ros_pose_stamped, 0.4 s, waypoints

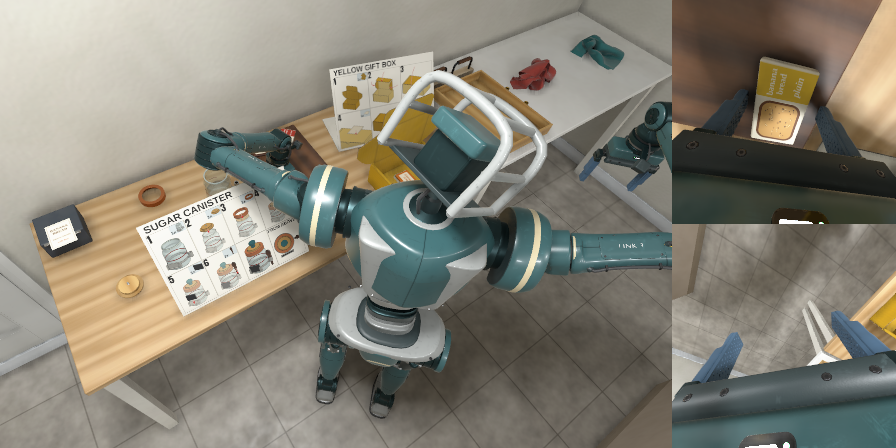R 346 -461 401, 0 0 -100, 0 100 0, 110. L 400 433 28, 0 1 -100, -65 -76 -1, 84. Base. Camera -498 112 1159, 57 7 -82, 22 -97 7
right_pose: {position: {x: 0.3459, y: -0.4614, z: 0.4005}, orientation: {x: 0.000, y: 1.000, z: 0.000, w: 0.000}}
right_gripper: {position: 0.1100}
left_pose: {position: {x: 0.4001, y: 0.4334, z: 0.0278}, orientation: {x: -0.938, y: 0.346, z: -0.001, w: 0.004}}
left_gripper: {position: 0.0839}
base: {forward: 0.0000, left: 0.0000, turn_left: 0.000}

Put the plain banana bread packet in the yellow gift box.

left_pose: {position: {x: 0.4001, y: 0.4334, z: 0.0269}, orientation: {x: -0.938, y: 0.346, z: -0.001, w: 0.004}}
left_gripper: {position: 0.0479}
base: {forward: 0.0001, left: 0.0000, turn_left: 0.000}
